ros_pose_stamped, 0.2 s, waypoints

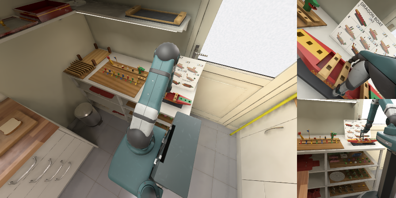R 84 -516 891, 1 0 -100, 0 -100 0, 62, tips 16 -4 125, 16 101 125, 7 45 63. Base. Head -65 55. Camera -29 108 1670, 24 -52 -82, -91 -42 0
pose: {position: {x: 0.0839, y: -0.5165, z: 0.8905}, orientation: {x: -1.000, y: -0.001, z: -0.005, w: 0.002}}
gripper: {position: 0.0622}
thumb: {thumb_x: 0.0159, thumb_y: -0.0042, thumb_z: 0.1249}
index: {index_x: 0.0156, index_y: 0.1008, index_z: 0.1253}
middle: {middle_x: 0.0065, middle_y: 0.0452, middle_z: 0.0632}
base: {forward: 0.0000, left: 0.0000, turn_left: 0.000}
head: {pan: -1.134, tilt: 0.961}

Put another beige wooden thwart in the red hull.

pose: {position: {x: 0.0839, y: -0.5165, z: 0.8874}, orientation: {x: -1.000, y: 0.001, z: -0.007, w: 0.002}}
gripper: {position: 0.0480}
thumb: {thumb_x: 0.0164, thumb_y: 0.0145, thumb_z: 0.1268}
index: {index_x: 0.0147, index_y: 0.0850, index_z: 0.1288}
middle: {middle_x: 0.0066, middle_y: 0.0444, middle_z: 0.0638}
base: {forward: -0.0006, left: 0.0000, turn_left: 0.000}
